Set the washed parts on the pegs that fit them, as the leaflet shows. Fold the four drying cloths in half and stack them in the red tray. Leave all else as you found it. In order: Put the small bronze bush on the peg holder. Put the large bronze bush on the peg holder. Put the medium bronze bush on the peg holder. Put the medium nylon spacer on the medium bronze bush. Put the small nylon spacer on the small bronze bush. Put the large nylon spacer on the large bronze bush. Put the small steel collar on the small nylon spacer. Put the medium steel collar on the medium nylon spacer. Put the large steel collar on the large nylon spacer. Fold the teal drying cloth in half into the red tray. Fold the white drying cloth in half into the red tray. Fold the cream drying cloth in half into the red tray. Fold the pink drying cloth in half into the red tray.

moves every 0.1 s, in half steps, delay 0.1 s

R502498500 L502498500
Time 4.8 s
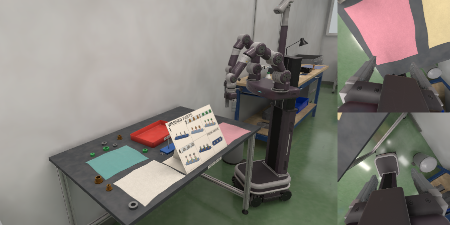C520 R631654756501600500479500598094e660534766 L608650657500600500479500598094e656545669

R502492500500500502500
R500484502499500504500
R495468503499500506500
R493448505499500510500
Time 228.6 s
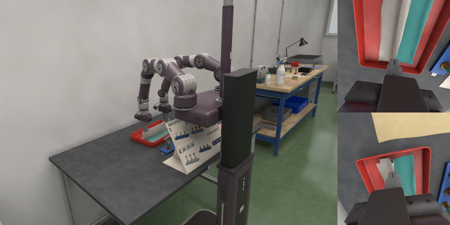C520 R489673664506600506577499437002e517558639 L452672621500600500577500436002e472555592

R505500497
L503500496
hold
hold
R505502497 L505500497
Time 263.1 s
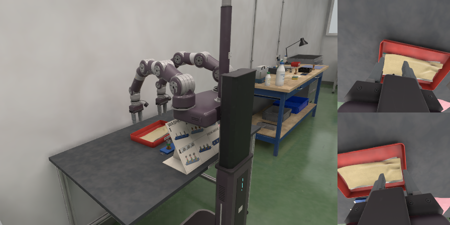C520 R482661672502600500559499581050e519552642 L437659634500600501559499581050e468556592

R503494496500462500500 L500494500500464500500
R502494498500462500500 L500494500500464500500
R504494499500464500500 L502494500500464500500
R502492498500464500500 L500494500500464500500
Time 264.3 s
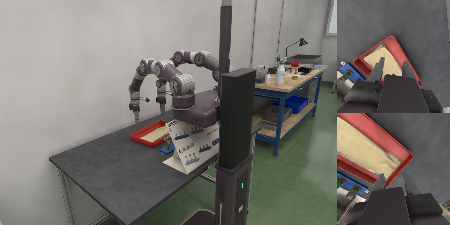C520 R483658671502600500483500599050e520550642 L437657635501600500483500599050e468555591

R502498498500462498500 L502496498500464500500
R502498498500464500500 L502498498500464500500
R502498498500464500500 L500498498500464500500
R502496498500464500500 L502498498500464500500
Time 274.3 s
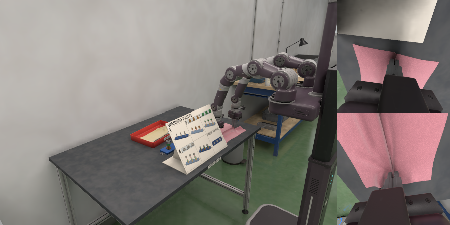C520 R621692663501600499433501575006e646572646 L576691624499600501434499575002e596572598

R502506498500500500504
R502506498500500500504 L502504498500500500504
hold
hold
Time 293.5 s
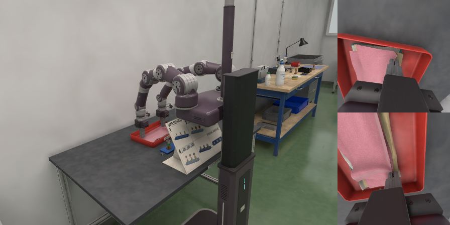C520 R482686672500600499423501564002e520578644 L445685626500600501423499564002e470571593

L500496498
hold
R502498498500500500519 L500498498500500500520
R502498500 L498498500
R500498502 L498498502
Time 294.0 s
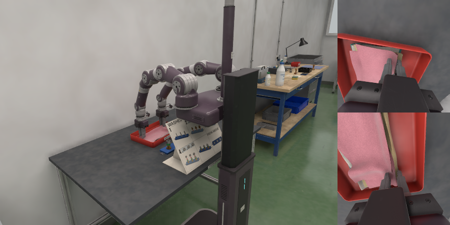C520 R481686672500600499423501564021e520578644 L445685626500600501423499564022e470571593

R495498503 L495498505
R493498505 L493498505
R495496503 L493498505
R495496503 L495496503
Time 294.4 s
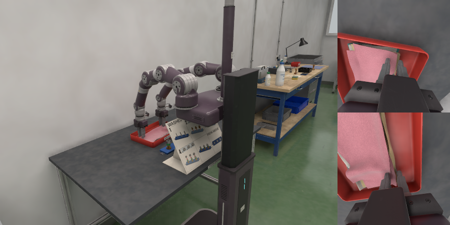C520 R480686673501600499423501564021e520580644 L443685627500600501423499564022e469573593

R496492501 L498492502
R498490502 L498488502
R500482500 L500482502
R502476500 L500476500
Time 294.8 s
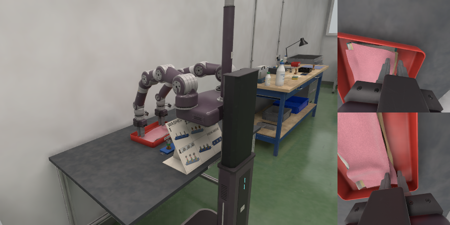C520 R479685674500600499423501564021e520580644 L442684628500600501423499564022e469572593

R502468498 L500468498
R502462498 L503462496
R505458495 L507460497
R509458491 L509458493
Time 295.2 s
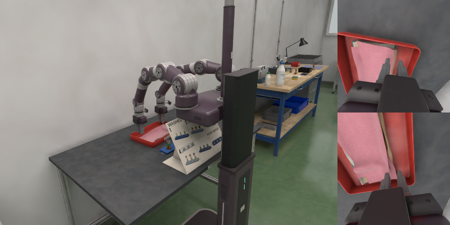C520 R479678674500600499423501564021e520574644 L442677628499600501423499564022e469567593

R512460490 L511460492
R514464488 L512464490
R514474490 L512476490
R509484493 L509484491
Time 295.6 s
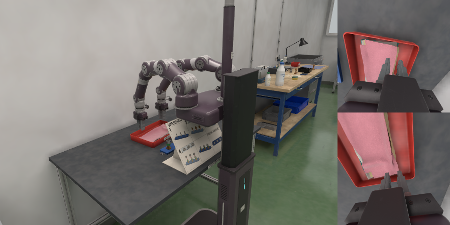C520 R481671672500600499423501564021e521564644 L444670626499600501423499564022e470558592

R507492495 L507492495
hold
hold
hold
R507500495
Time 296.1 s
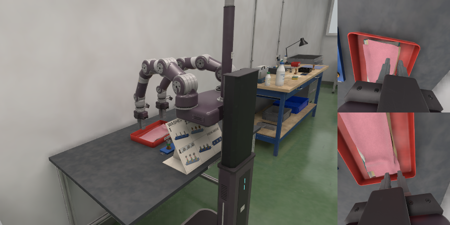C520 R482670671500600499423501564021e521562644 L445669626500600501423499564022e471556591

R512502488500502500500
R521506479500504500500
R528510472500506500500
R533514466500508500500
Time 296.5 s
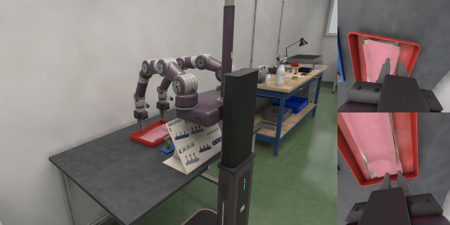C520 R484671669500600499424501565021e521560643 L445669626500600501423499564022e471556591

R535514465500508500500
R535514465500508500500
R533518464500508500500
R528528472500506500500
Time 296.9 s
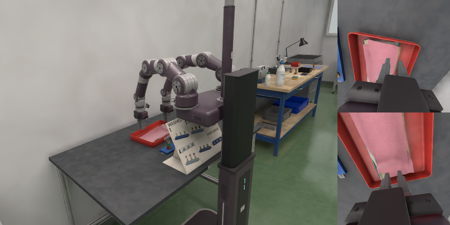C520 R491674663500600499428501569021e522557641 L445669626500600501423499564022e471556591

R521536479
R516542488
R511542495
R506534501
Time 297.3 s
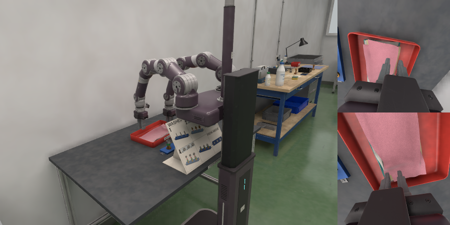C520 R496681658500600499429501571021e522561641 L445669626500600501423499564022e471556591

R504526501
R502516500
R500510500
R502506498
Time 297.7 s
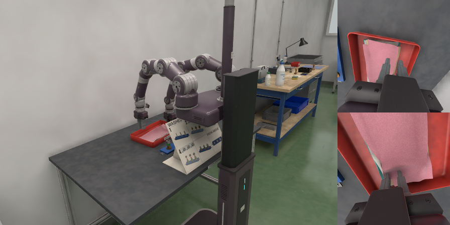C520 R496687659500600499429501571021e521567641 L445669626500600501423499564022e471556591

R502504498
hold
hold
hold
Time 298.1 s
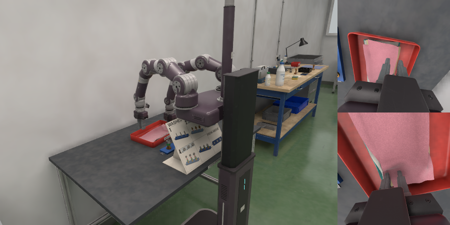C520 R496689659500600499429501571021e521568641 L445669626500600501423499564022e471556591

R500500498
R500502498
hold
R502502498
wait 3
R502500500500498500500
R504500503500496500500
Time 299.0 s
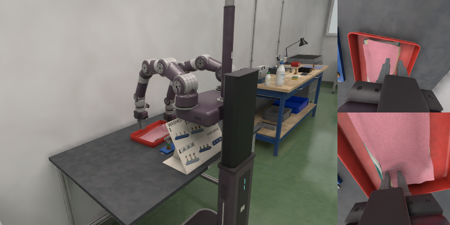C520 R496689658500600499429501571021e521569641 L445669626500600501423499564022e471556591

R503500505500494500500
R505500507500494500500
R505500507500492500500
R505500507500492500500
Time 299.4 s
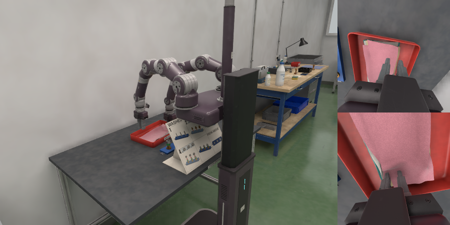C520 R496689660500600499427501568021e522569642 L445669626500600501423499564022e471556591

R505500505500494500500
R503500505500496500500
hold
hold
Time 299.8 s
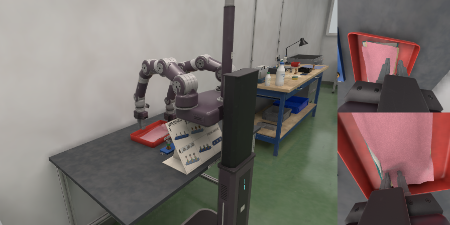C520 R497689661500600499424501565021e522569643 L445669626500600501423499564022e471556591

hold
L507502497
L513506496
L523514493500498500500
L532520488
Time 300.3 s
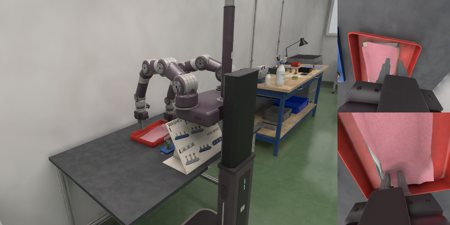C520 R497689661501600499424501565021e522569643 L446669625500600501423499564022e471556592

L538524487500498500500
L540526488502498500500
L540530488500496498500
L534530489
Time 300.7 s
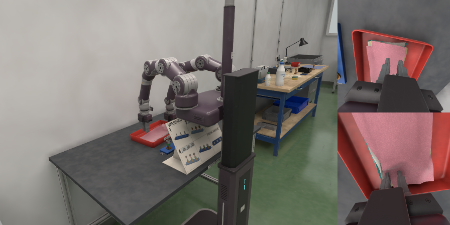C520 R497689661501600499424501565021e522569643 L453675623500600501422499562022e474558593

L527534492
L519538493
L511534495
L507526497
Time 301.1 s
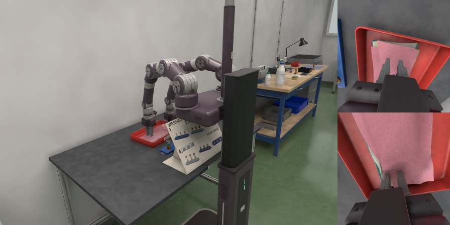C520 R497689661500600499424501565021e522569643 L459682622501600500421500561022e476563595

L502518498
L502512498
L500508500
L502506500
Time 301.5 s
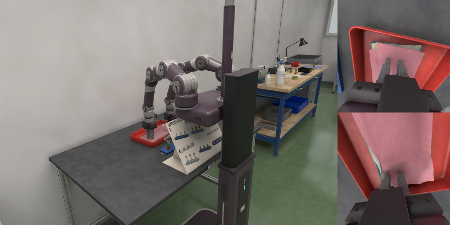C520 R497689661500600499424501565021e522569643 L459687621501600501421500561022e476567595

hold
L502500498
L500500498
hold
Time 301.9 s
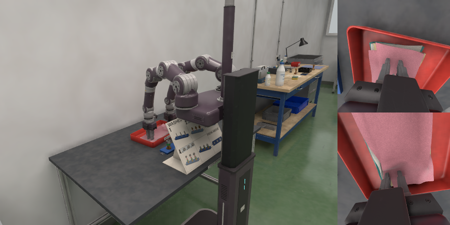C520 R497689661500600499424501565021e522569643 L460688621501600501421500561022e476568595

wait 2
L502500500
hold
L502502498
L500502498
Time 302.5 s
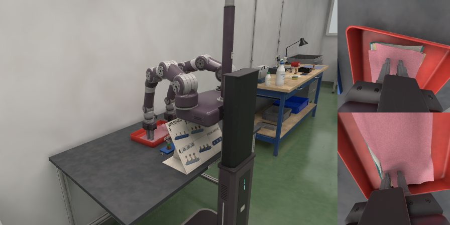C520 R497689661500600499424501565021e522569643 L459688622501600501421500561022e476569595

hold
hold
R502500498500502500500 L500502498
R501500496500504500500 L498502498502502500500
R499500492500506500500 L494502497502504500500
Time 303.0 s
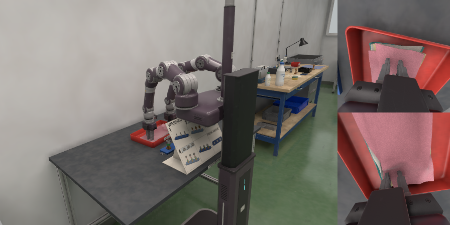C520 R497689661500600499424501565021e522569643 L459688621501600501421500561022e475569595

R499500490500508500500 L493502495500504500500
R499500490500508500500 L493504495500504500500
R499502490500508500500 L493504495500504500500
R499500492500506500500 L495502493500504500500
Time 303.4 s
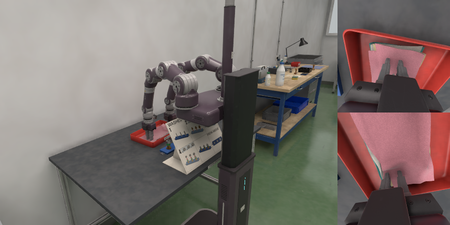C520 R497689660500600499427501569021e522569642 L458689621501600501423500564022e475569595

R499500494 L497502493
hold
hold
hold
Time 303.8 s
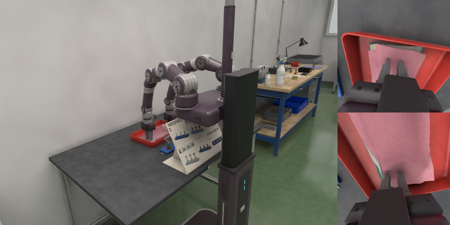C520 R496689659500600499429501571021e521569641 L457688621501600501424500565022e474569594

hold
R502500498
R502500500500498500500
R504500503500496500500
R503500505500494500500
R505500507500492500500
R505500509500492500500
